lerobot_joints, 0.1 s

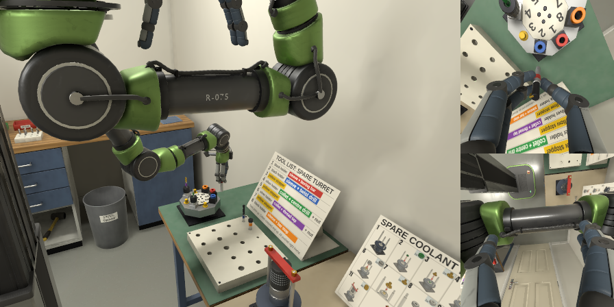R joints 1 79 130 0 111 0, 258 -222 1616, 0 0 -100, 100 0 0, 126, tips 0 -75 146, 12 74 147, -12 74 147. L joints 19 19 79 -18 -65 -150, 598 426 991, -4 -3 -100, 69 72 -5, 2, tips 0 11 145, 12 -11 147, -12 -5 145. Torso joints 812. Base. Camera 85 -691 1639, 41 82 -39, 90 -44 0
{"right_j1.pos": 0.5, "right_j2.pos": 79.3, "right_j3.pos": 129.6, "right_j4.pos": 0.3, "right_j5.pos": 111.2, "right_j6.pos": -0.3, "right_grip.pos": 100, "right_thumb_x.pos": 0.0, "right_thumb_y.pos": -74.9, "right_thumb_z.pos": 145.6, "right_index_x.pos": 11.5, "right_index_y.pos": 73.6, "right_index_z.pos": 146.7, "right_middle_x.pos": -11.5, "right_middle_y.pos": 73.6, "right_middle_z.pos": 146.7, "left_j1.pos": 18.6, "left_j2.pos": 18.8, "left_j3.pos": 78.9, "left_j4.pos": -18.3, "left_j5.pos": -64.9, "left_j6.pos": -149.5, "left_grip.pos": 1, "left_thumb_x.pos": 0.0, "left_thumb_y.pos": 10.9, "left_thumb_z.pos": 145.1, "left_index_x.pos": 11.5, "left_index_y.pos": -11.0, "left_index_z.pos": 147.1, "left_middle_x.pos": -11.5, "left_middle_y.pos": -4.6, "left_middle_z.pos": 145.2, "t1.pos": 811.9, "forward.pos": 0.0, "left.pos": 0.0, "turn_left.pos": 0.0}

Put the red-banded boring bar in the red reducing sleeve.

{"right_j1.pos": 0.5, "right_j2.pos": 79.3, "right_j3.pos": 129.6, "right_j4.pos": 0.4, "right_j5.pos": 111.2, "right_j6.pos": -0.2, "right_grip.pos": 100, "right_thumb_x.pos": 0.0, "right_thumb_y.pos": -74.8, "right_thumb_z.pos": 145.6, "right_index_x.pos": 11.5, "right_index_y.pos": 73.6, "right_index_z.pos": 146.8, "right_middle_x.pos": -11.5, "right_middle_y.pos": 73.6, "right_middle_z.pos": 146.8, "left_j1.pos": 25.2, "left_j2.pos": 21.1, "left_j3.pos": 74.7, "left_j4.pos": -14.5, "left_j5.pos": -61.2, "left_j6.pos": -156.5, "left_grip.pos": 0, "left_thumb_x.pos": 0.0, "left_thumb_y.pos": 6.8, "left_thumb_z.pos": 143.6, "left_index_x.pos": 11.5, "left_index_y.pos": -4.1, "left_index_z.pos": 144.3, "left_middle_x.pos": -11.5, "left_middle_y.pos": -4.6, "left_middle_z.pos": 144.8, "t1.pos": 812.0, "forward.pos": -0.2, "left.pos": 0.1, "turn_left.pos": 0.0}
